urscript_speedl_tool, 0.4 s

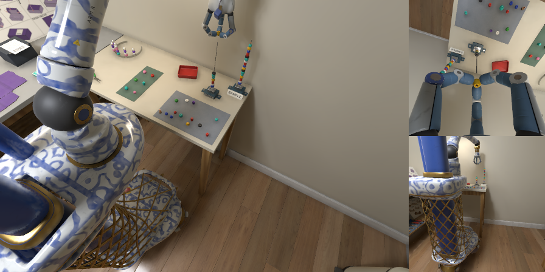R 74 400 701, 0 100 0, -75 0 66, 12, tips 0 -14 131, 12 7 131, -12 7 131. Base. Camera 1479, 5 84 54, 100 -6 0

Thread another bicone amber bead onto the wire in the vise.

speedl(in_tool([-0.003, 0.000, 0.062, 0.00, 0.00, 0.00]), a=5)
rq_move(255)
set_thumb([0.000, 0.000, 0.000])
set_index([0.000, 0.000, 0.000])
set_middle([0.000, 0.000, 0.000])
set_base([0.000, 0.000, 0.000])
